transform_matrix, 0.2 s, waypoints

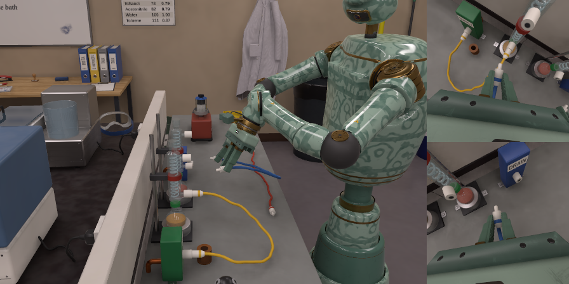R 522 -48 137, 57 -19 -80, -28 -96 3, 16. L 516 221 225, 47 15 -87, 30 -95 0, 16. Base. Camera 603 1271 711, -4 -93 -36, -100 5 0
right matrix: 0.774 -0.281 0.568 0.522 -0.211 -0.959 -0.187 -0.048 0.597 0.025 -0.802 0.137; gripper: 0.016
left matrix: 0.829 0.301 0.472 0.516 0.260 -0.954 0.151 0.221 0.496 -0.003 -0.868 0.225; gripper: 0.016
base: 0.000 0.000 0.000

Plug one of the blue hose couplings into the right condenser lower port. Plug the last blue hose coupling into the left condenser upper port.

right matrix: 0.797 -0.144 0.587 0.537 -0.107 -0.989 -0.098 -0.009 0.595 0.015 -0.804 0.139; gripper: 0.000
left matrix: 0.859 0.152 0.489 0.535 0.131 -0.988 0.077 0.225 0.495 -0.002 -0.869 0.244; gripper: 0.000
